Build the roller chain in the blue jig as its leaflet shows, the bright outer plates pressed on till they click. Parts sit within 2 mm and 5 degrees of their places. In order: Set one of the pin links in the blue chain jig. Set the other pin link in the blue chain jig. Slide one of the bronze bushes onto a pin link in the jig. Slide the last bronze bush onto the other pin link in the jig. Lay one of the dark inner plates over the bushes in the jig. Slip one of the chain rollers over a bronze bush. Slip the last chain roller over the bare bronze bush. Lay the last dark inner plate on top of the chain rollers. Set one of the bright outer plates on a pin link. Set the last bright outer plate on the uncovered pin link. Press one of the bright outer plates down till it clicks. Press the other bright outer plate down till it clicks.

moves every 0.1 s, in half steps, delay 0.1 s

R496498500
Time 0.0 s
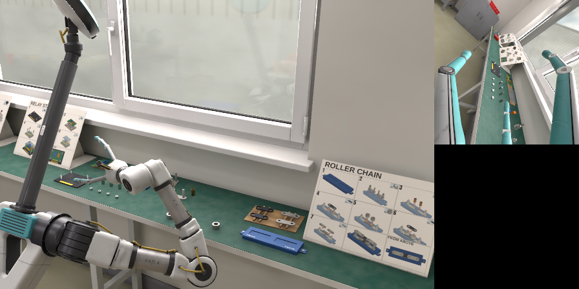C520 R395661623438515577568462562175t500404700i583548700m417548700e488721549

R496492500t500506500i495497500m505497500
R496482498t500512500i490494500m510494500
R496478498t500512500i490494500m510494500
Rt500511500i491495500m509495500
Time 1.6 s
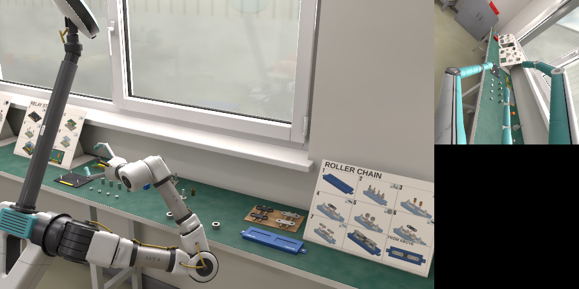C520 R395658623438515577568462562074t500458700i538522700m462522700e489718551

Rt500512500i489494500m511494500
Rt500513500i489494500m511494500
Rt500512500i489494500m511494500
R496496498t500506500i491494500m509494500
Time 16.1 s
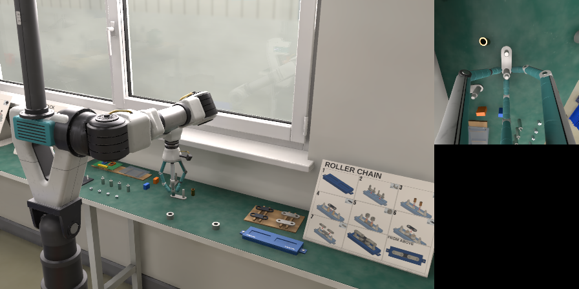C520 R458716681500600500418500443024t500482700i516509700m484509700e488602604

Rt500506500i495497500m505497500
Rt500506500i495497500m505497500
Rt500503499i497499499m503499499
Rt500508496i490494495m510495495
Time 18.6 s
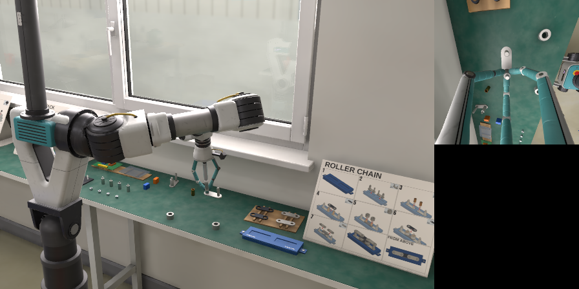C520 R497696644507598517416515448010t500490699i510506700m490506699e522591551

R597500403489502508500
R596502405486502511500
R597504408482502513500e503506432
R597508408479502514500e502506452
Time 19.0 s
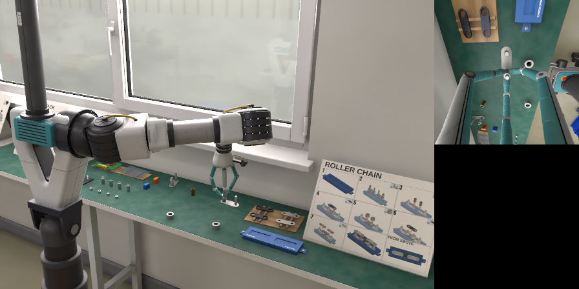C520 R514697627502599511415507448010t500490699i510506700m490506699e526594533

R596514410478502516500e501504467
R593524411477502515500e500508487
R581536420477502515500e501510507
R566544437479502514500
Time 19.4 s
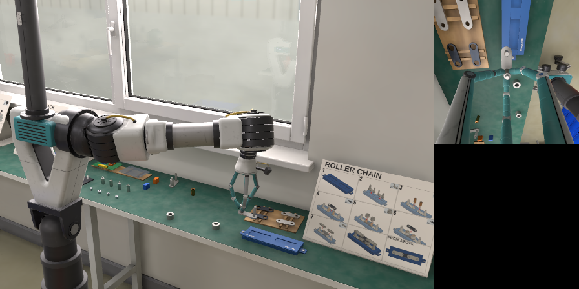C520 R530700611492600499414493449010t500490699i510506700m490506699e526595526

R541544460484502510500
R520536479
R506522492495500502500
hold
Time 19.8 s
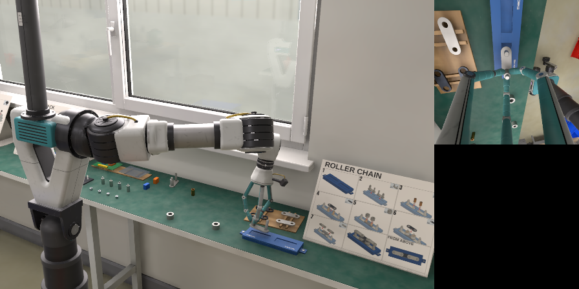C520 R539707602485598489415482451010t500490699i511506700m490506699e526597529

Ri477488489m522489490
hold
R496496498501500498500
hold
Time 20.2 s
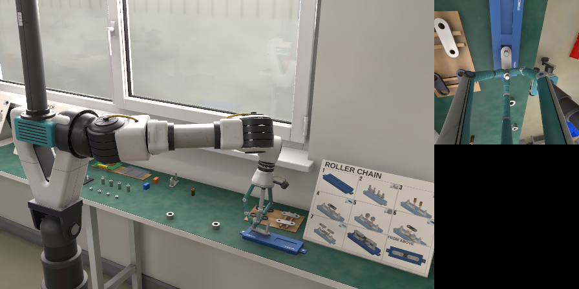C520 R539709602485598488415481451010t500490699i511506699m490506699e526598530

hold
hold
R496500500496502498500
R496502500493506496500
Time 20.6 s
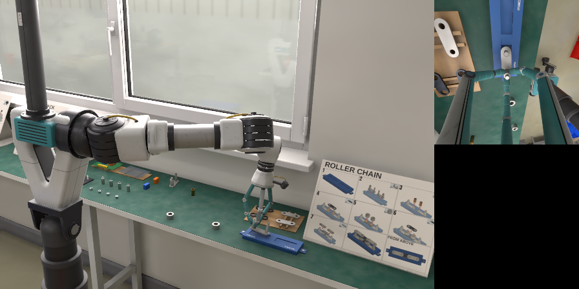C520 R539709602485598489415482451010t500490699i511506699m490506699e526598530

R496506500491506495500e500514518
R496510500491506495500
R496510498
R496510498
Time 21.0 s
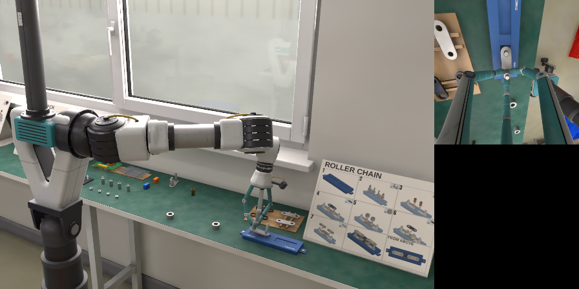C520 R539710602487598485413481455010t500490699i511506699m490506699e526599532

R498504499499500497500
R499502497498500495500
R496502498497500492500
R493502501494500490500
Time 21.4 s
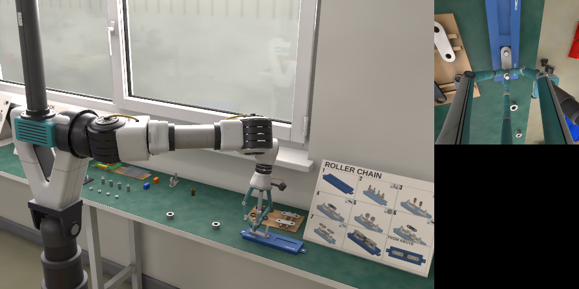C520 R539712602488598484412482455010t500490699i511506699m490506699e526600533

R494500504494500490500
R496500503
R496498498506500492500
R495500493514500489500
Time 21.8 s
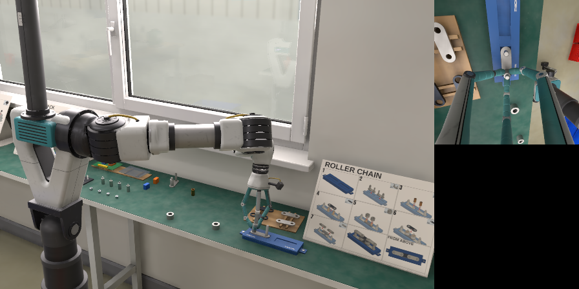C520 R539713602493598481411485456010t500490699i511506699m490506699e526600535

R492498489521500486500t500514495i477489489m521488490
R490500488521500486500
R491500491517500489500
R494500495513500493500
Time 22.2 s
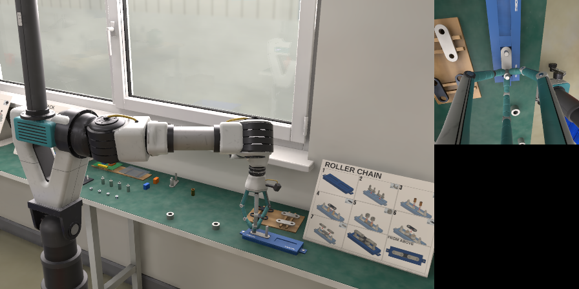C520 R539713602500600490411495455010t500490699i510506699m490506699e526600526

hold
hold
hold
Rt500510497i482491493m516491494
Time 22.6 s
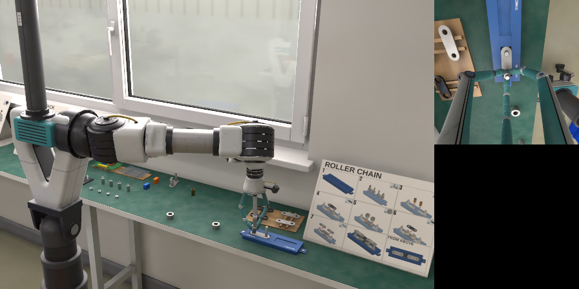C520 R539714601503600496411500455010t500490699i510506699m490506699e526601522

Rt500503499i494497498m505497498
Rt500499500i501500500m499500500
Rt500499500i501501500m499501500
Rt500498500i501501500m499501500
Rt500498500i501501500m498501500
Rt500494500i504502500m496502500
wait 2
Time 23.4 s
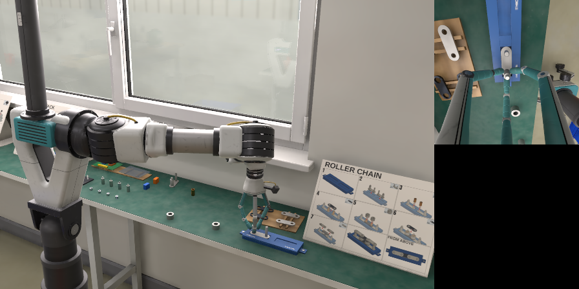C520 R539714601502600496411500455019t500485699i514508700m486508699e526601522

hold
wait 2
R496484498t500499500m499501500
R496466500i501500500
R493444505503504499500t500499500
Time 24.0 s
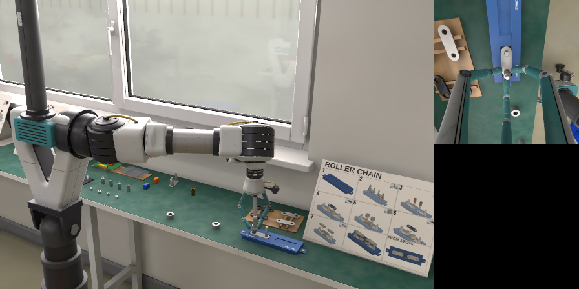C520 R539714601502600496411500455025t500481699i516509700m484510699e526601522

R486430513504512497500
R471438530509524496500
R456452547512534495500
R444468561514542494500e502490526
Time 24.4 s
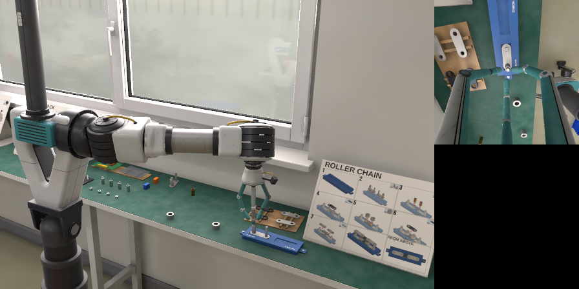C520 R537704604503600498408502460027t500480699i517510700m483510699e525599519

R440478568516544495500
R439484570516546495500
R438486569518546496500
R438488569517546497500
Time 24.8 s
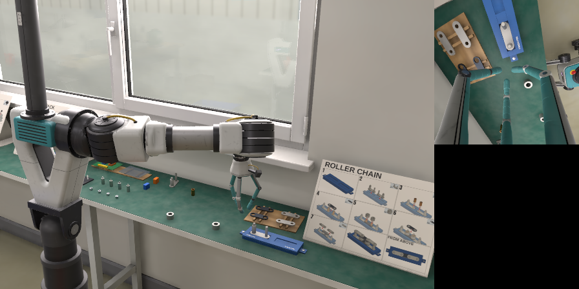C520 R528700615507600506401508485027t500480699i517510700m483510699e526598524

R437490571518546500500
R437490571518546500500e500500549
R437492571517546502500e498500557
R436492573517546502500e496502561
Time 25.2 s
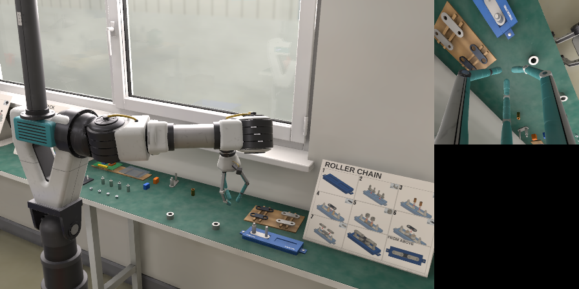C520 R518698627511599513401509513027t500480699i517510700m483510699e526598532

R437494575516546504500e494502564
R437494575515548506500
R437496575514548507500
R435498574514548507500
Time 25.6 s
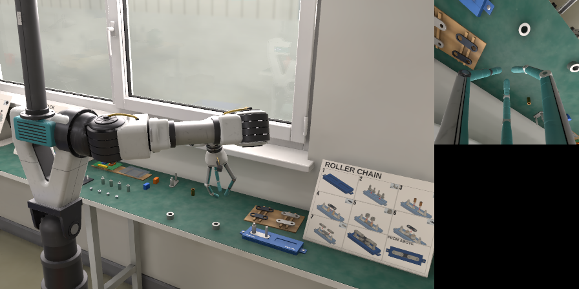C520 R508697640513597518408505539027t500480699i517510700m483510699e525598544

R437498575513548509500
R437498575512546508500
R436498577511546510500e475512579
R436500577508546511500e471512584
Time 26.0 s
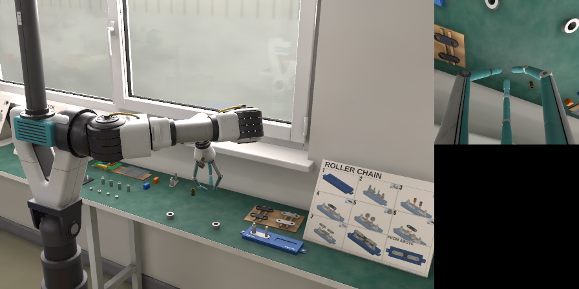C520 R497697653514597522423497564027t500480699i517510700m483510699e521600557

R436500577507548513500e467512582
R436502577507548513500e462516582
R438502576505548512500
R436504577503546513500
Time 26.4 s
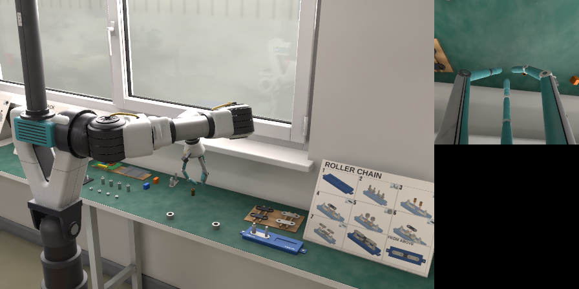C520 R486698666513597522444490582027t500480699i517510700m483510699e516602572

R437504578503546513500
R437506578502546514500
R438508576500548513500
R438508576498548513500e432518580
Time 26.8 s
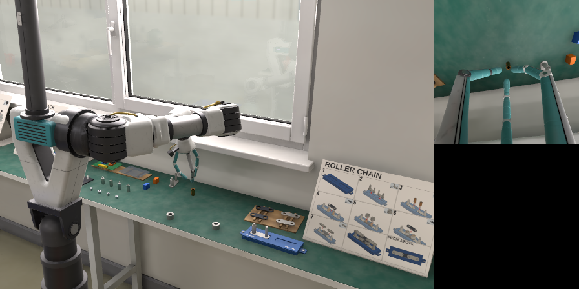C520 R476699679512597519469485594027t500480699i517510700m483510699e507605586

R438510576498548513500e426518579
R438510576496546512500e421518576
R439512575495546513500e412524574
R442516574494546512500e404528572
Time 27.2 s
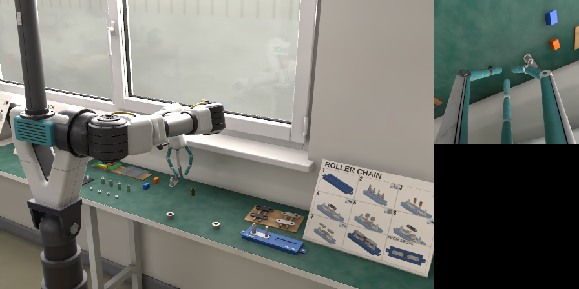C520 R466701692509599514498486599027t500480699i517510700m483510699e494608599

R447520569495544511500e400530568
R457524552496536507500
R469526534497526505500
R486518515
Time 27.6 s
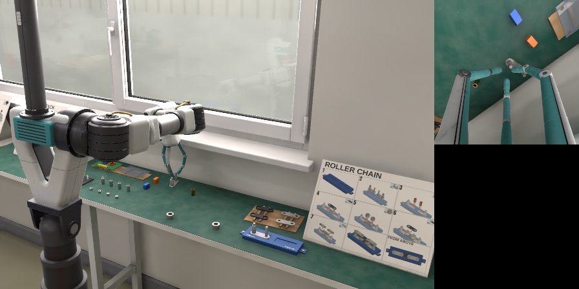C520 R456705703505600508524491597027t500480699i517510700m483510699e478613610

hold
hold
hold
R498506499501500498500
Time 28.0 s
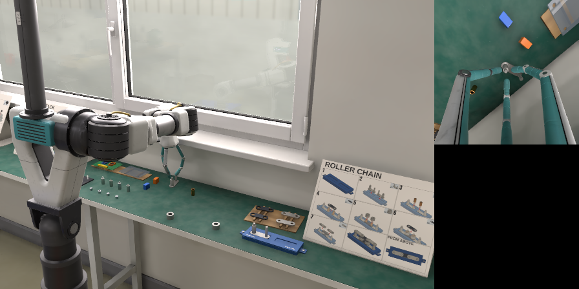C520 R455708705504600507530492595027t500480699i517510700m483510699e474615612

R498516499
R499530497
R499538497
R497538496
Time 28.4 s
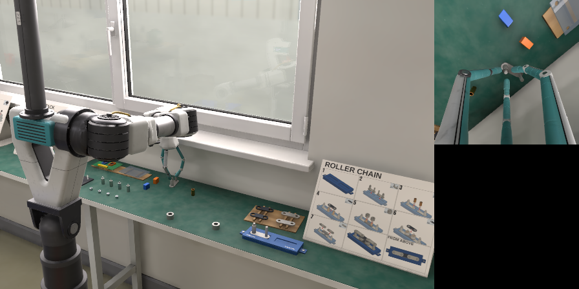C520 R455710705504600507530492595027t500480699i517510700m483510699e473617612

R496530498
R496516498
R498506499
hold
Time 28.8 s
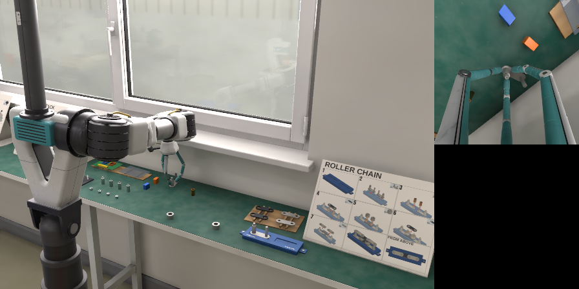C520 R455716705505600507530492595027t500480699i517510700m483510699e472620613

hold
hold
Rt500503500i497499500m502498500
Rt500505500i495497500m504497500
Ri495497500
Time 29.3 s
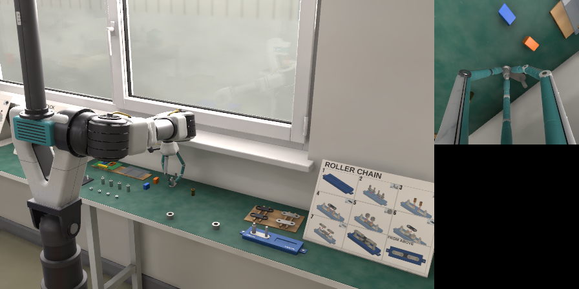C520 R455716705505600507530492595024t500482699i516509700m484509699e472620613

Rt500505500i495497500m504498500
Rt500505500i495497500m504498500
Rt500501500i495497500m504498500
Rt500499500i499500499m504497500
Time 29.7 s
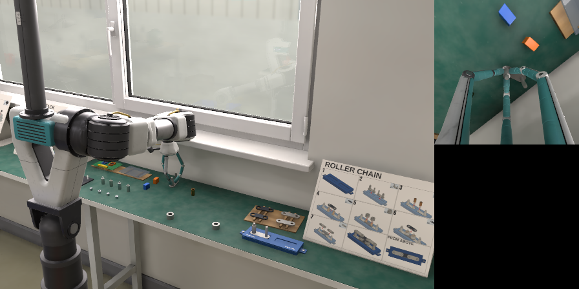C520 R455716705505600507530492595013t500486700i511506701m489507700e472620613

Rt500506498i493496497m505497498
Rt500513496i485492494m512493495
Rt500514495i483490493m514492494
Rm514492494
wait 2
R496482498503500499500
R500464496505496496500
R511438483512490490500e557458476
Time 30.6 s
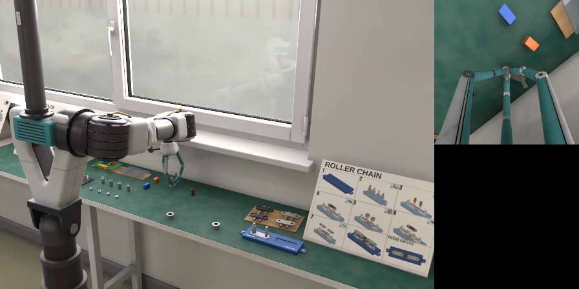C520 R455716705505600508530491595011t500488699i510506700m490506700e472620612

R525422464517482484500e589442453
R549420435524476479500i483488492m515490493
R565430412526472475500t500513496i481487492m517489492
R578446396525472473500t500515495i479486490m519488491
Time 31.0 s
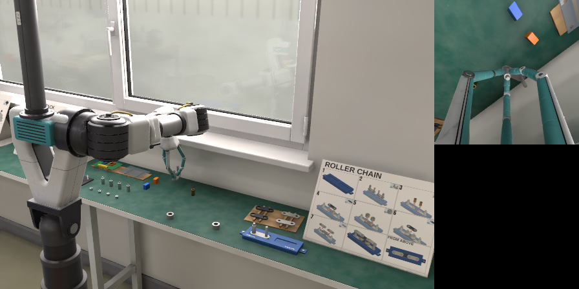C520 R459705701512598517520481596011t500488699i510506700m490506700e486612606

R583460390523472473500t500516494m520488490e614472379
R587472387519472472500e601480374
R589478388516472472500e590486369
R587484387514472473500e578494365
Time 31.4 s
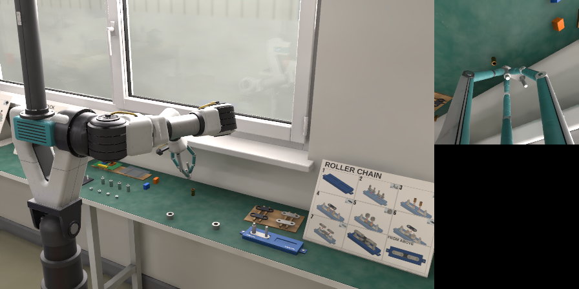C520 R475697685522591534500465594010t500488699i510506700m491506699e507606586

R589488388511472474500e569496360
R591490389506474476500e560494357
R592490390503474477500e549492356
R594492391499474479500
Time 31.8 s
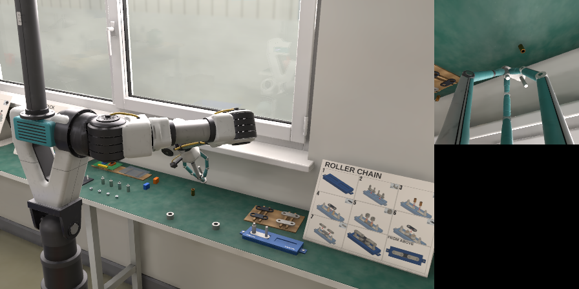C520 R492695667529584545479459589010t500488699i510506700m491506699e519605563

R594494391496474482500
R594494391489474486500
R596496392486476488500
R595496394482476491500i478486490m519487491
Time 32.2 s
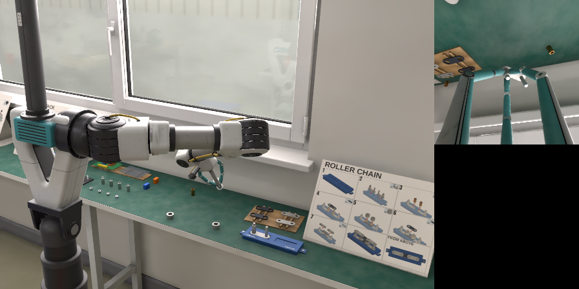C520 R509694649531582549461464585010t500488699i510506700m491506699e525604538

R597496395479474494500
R597498395475474496500
R599500395471474499500
R599502398467474503500
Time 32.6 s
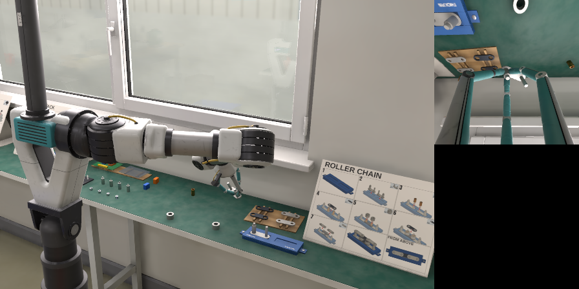C520 R526694631528586543448476582010t500488699i510506700m491506699e525603515

R599502398465472507500
R598504402463472510500
R595504403462470512500
R590508407460472516500
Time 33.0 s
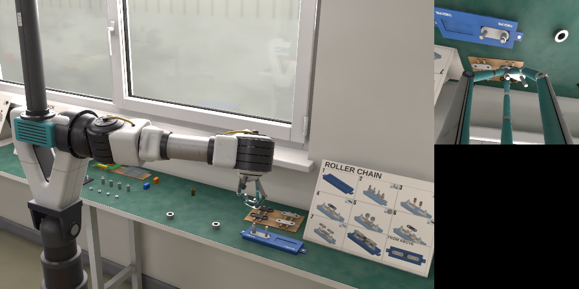C520 R543696613519594530436489576010t500488699i510506700m491506699e523602504

R589510411461472518500
R586516416460472520500e513482549
R582520419462472521500e515480566
R576530427464474522500e515486584
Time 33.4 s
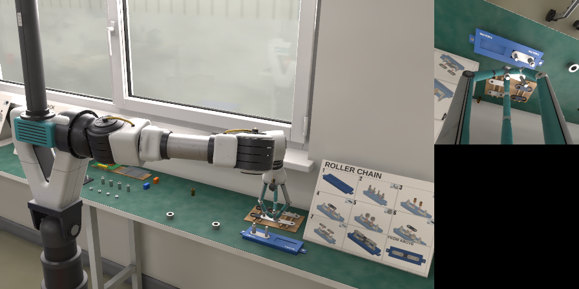C520 R558699597506599510424498565010t500488699i510506700m491506699e523601506

R567538435467478521500
R545542456476482517500
R523536476484488510500
R505522489
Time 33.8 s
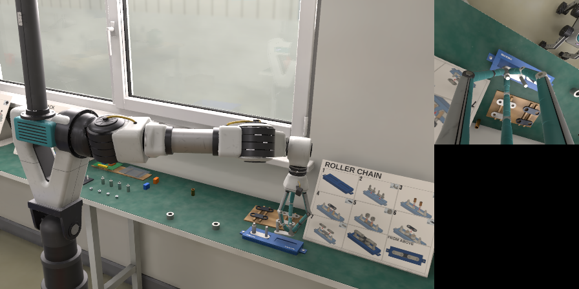C520 R570706584493599491416499555010t500488699i510506700m491506699e526599519

R498508495496498500500
hold
Rt501515495i478486489m519486490
hold
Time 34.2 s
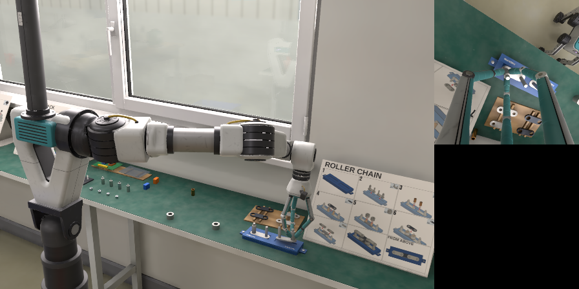C520 R571709583492599487415500552010t500488699i510506700m491506699e526600523

hold
hold
hold
hold
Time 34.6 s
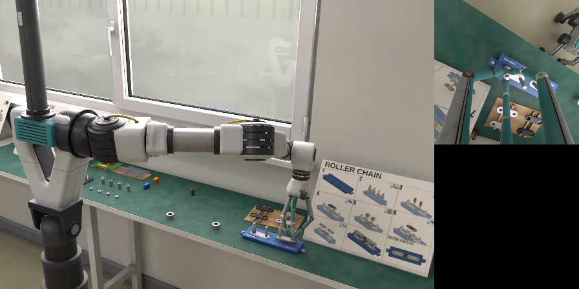C520 R571709583492599487415500552010t500488699i510506700m490505699e526600523

Ri479485490m520488491
hold
hold
R498496499502496505500
R498498499503492508500
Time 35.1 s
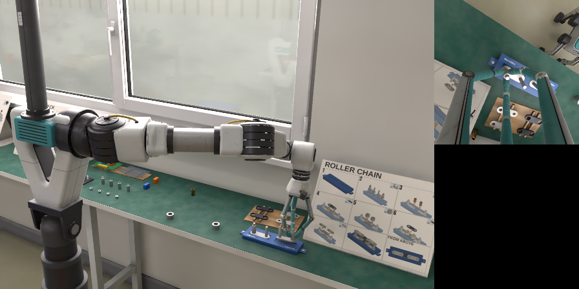C520 R571709583492599487415500552010t500488699i510506700m490505699e526600523

R499504497503490511500
R499508497503490508500i479484489m520489490
R500508496502492505500
R498508499501496503500
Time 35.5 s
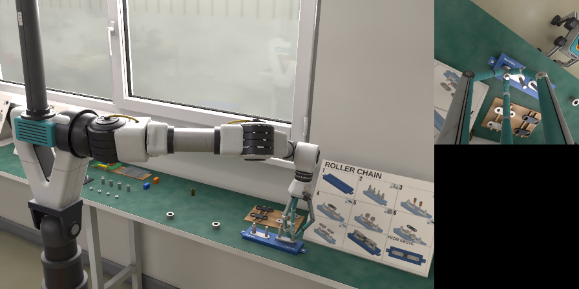C520 R571710583487598487412495548010t500488699i510506700m490505699e526601525

R496504500
R494502499501500503500
R496500498504500506500
R500502496506502510500
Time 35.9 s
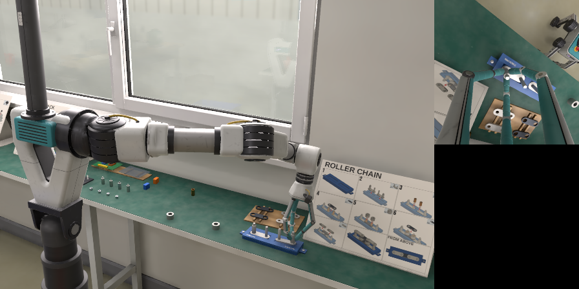C520 R571712583486598488412493547010t500488699i510506700m490505699e526602527

R501500498506502510500
R502500501506500505500
R496498498510500498500
R495498493515500492500
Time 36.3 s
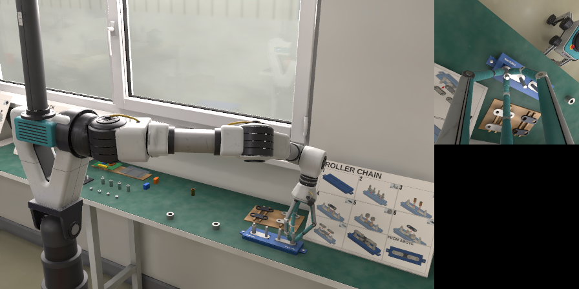C520 R571713583481598491412487547010t500488699i510506700m491505699e526603528

R492498489520500488500
R491498486522500487500
R491498491519500489500
R492498494513500493500t501516495i480484490
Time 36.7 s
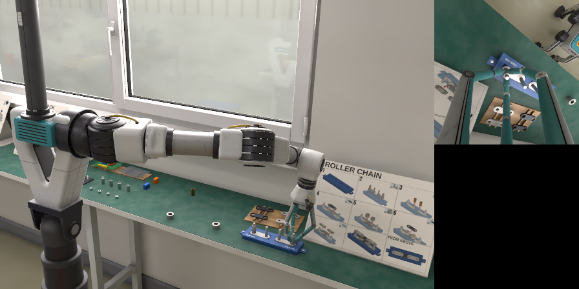C520 R571713582486599500412488545010t500488699i510505700m491505699e525603517

R495498497506500496500
hold
hold
hold
